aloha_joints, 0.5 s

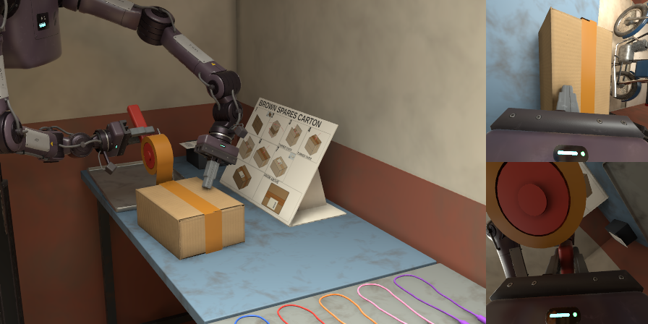R joints 5 9 -90 81 53 8 -31, 330 186 1032, 79 61 1, -40 53 -75, 22. L joints 69 12 -109 45 -49 34 76, 522 24 939, -22 -53 -82, -75 -45 49, 0. Torso joints 942. Base. Camera 777 -1608 1511, -9 95 -30, 100 9 -1
[1.205, 0.209, -1.901, 0.786, -0.861, 0.598, 1.331, 0.00, 0.080, 0.153, -1.569, 1.415, 0.923, 0.140, -0.549, 0.20, 0.942, 0.000, 0.000, 0.000]

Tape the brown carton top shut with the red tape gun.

[1.196, 0.203, -1.909, 0.773, -0.856, 0.590, 1.329, 0.00, 0.094, 0.252, -1.513, 1.546, 0.869, 0.108, -0.386, 0.00, 0.942, 0.000, 0.000, 0.000]
